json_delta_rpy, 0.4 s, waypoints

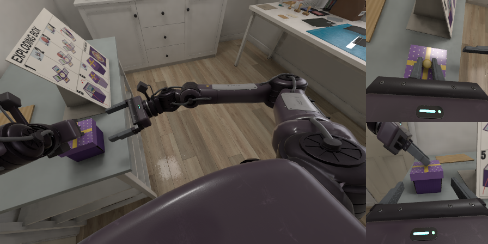R 452 59 85, 8 99 -14, 100 -8 0, 110. L 459 168 107, 67 -1 -74, -1 -100 0, 20. Base. Camera 118 -34 456, 51 -27 -82, -46 -89 0

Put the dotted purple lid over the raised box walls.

{"right": {"position": {"x": 0.0, "y": 0.2, "z": 0.0}, "rotation": {"roll": 0.0, "pitch": -0.3, "yaw": 0.1}}, "left": {"position": {"x": -0.2, "y": 0.6, "z": -0.9}, "rotation": {"roll": -0.3, "pitch": 0.1, "yaw": 0.0}, "grip": 0.46}, "base": {"forward": 0.1, "left": 0.0, "turn_left": 0.0}}
